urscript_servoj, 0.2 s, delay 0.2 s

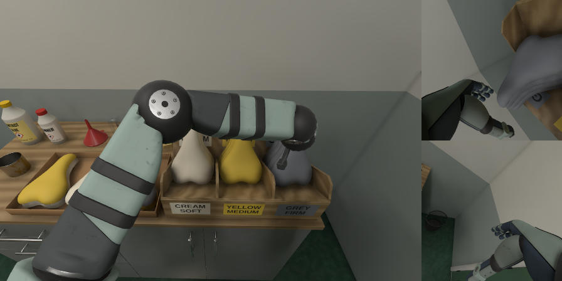R joints 167 -11 -57 96 -43 -39 15, 446 -413 1340, 1 -1 -100, 91 -42 1, 81, tips 13 -10 103, 18 89 104, 3 90 105, -11 90 102. L joints 125 0 61 80 48 21 -93, 657 -17 1187, 73 47 -50, -50 86 9, 71, tips 12 2 105, 18 -81 106, 4 -81 105, -11 -82 102. Torso joints 806. Base. Head 23 41. Camera 133 31 1548, 69 29 -66, 39 -92 0
servoj([2.9157, -0.1929, -0.9930, 1.6746, -0.7488, -0.6806, 0.2680]) # right
rq_move(0) # right
set_thumb([0.013, -0.010, 0.103]) # right
set_index([0.018, 0.089, 0.104]) # right
set_middle([0.003, 0.090, 0.105]) # right
set_ring([-0.011, 0.090, 0.102]) # right
servoj([2.1765, 0.0031, 1.0651, 1.3931, 0.8404, 0.3752, -1.6146]) # left
rq_move(31) # left
set_thumb([0.012, 0.002, 0.105]) # left
set_index([0.018, -0.081, 0.106]) # left
set_middle([0.004, -0.081, 0.105]) # left
set_ring([-0.011, -0.082, 0.102]) # left
set_torso([0.806])
set_base([0.000, 0.000, 0.0000])
set_head([0.3997, 0.7161])

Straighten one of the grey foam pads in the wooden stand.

servoj([2.9180, -0.1972, -0.9923, 1.6780, -0.7494, -0.6811, 0.2693]) # right
servoj([2.0581, -0.1837, 1.0308, 1.1319, 0.8245, 0.3546, -1.6274]) # left
set_thumb([0.013, 0.002, 0.105]) # left
set_base([0.000, 0.000, -0.0003])
